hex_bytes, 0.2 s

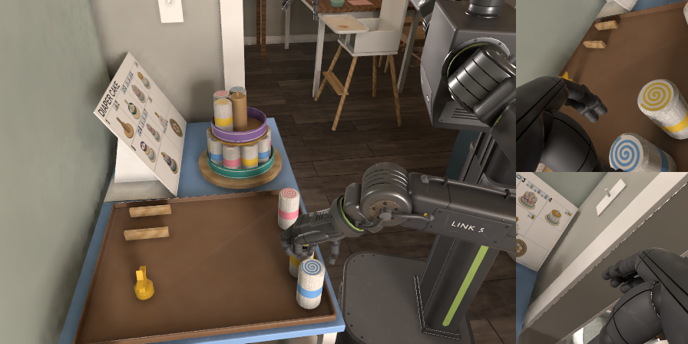R 127 273 1193, -25 97 6, -94 -26 22, 81, tips 13 -10 103, 18 89 104, 3 89 105, -11 90 102, -24 88 86. L 92 510 457, 0 100 1, 93 1 -36, 61, tips 13 -2 104, 20 -76 105, 6 -77 106, -9 -34 56, -18 -32 51. Base. Camera 1447, 0 59 81, 100 0 0

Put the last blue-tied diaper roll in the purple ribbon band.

8048018008008008000008008008008008008008008008008008008008008008007FC80485A8008008003BD800800800800800800800800800800800800800800800800800800
